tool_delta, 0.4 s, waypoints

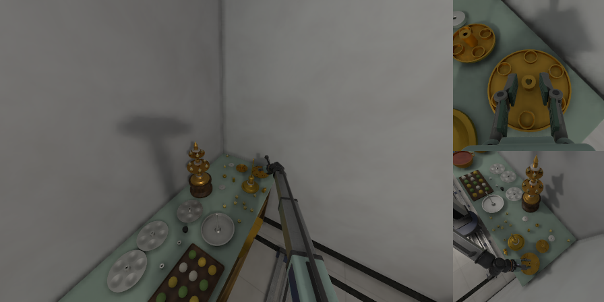R 303 852 999, -29 64 71, 93 0 38, 34. Base. Camera 909, 0 56 83, 100 0 0

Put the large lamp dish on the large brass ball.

R485500512
